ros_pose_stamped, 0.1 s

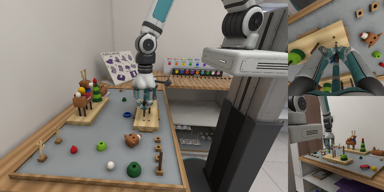R 464 153 982, -1 1 -100, 97 23 -1, 4, tips 0 -9 146, 10 -3 147, 6 9 146, -6 8 146, -9 -3 148. Base. Camera 444 677 1249, 4 -92 -39, -100 -6 3
pose: {position: {x: 0.4638, y: 0.1528, z: 0.9822}, orientation: {x: -0.619, y: -0.786, z: -0.001, w: 0.008}}
gripper: {position: 0.0040}
thumb: {thumb_x: 0.0000, thumb_y: -0.0094, thumb_z: 0.1463}
index: {index_x: 0.0098, index_y: -0.0035, index_z: 0.1467}
middle: {middle_x: 0.0063, middle_y: 0.0087, middle_z: 0.1463}
ring: {ring_x: -0.0057, ring_y: 0.0080, ring_z: 0.1465}
little: {little_x: -0.0087, little_y: -0.0026, little_z: 0.1476}
base: {forward: 0.0000, left: 0.0000, turn_left: 0.000}

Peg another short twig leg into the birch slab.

pose: {position: {x: 0.4650, y: 0.1530, z: 0.9665}, orientation: {x: -0.619, y: -0.786, z: -0.002, w: 0.010}}
gripper: {position: 0.0000}
thumb: {thumb_x: 0.0000, thumb_y: -0.0012, thumb_z: 0.1415}
index: {index_x: -0.0022, index_y: 0.0015, index_z: 0.1387}
middle: {middle_x: -0.0012, middle_y: -0.0013, middle_z: 0.1387}
ring: {ring_x: 0.0016, ring_y: -0.0022, ring_z: 0.1390}
little: {little_x: 0.0063, little_y: 0.0014, little_z: 0.1366}
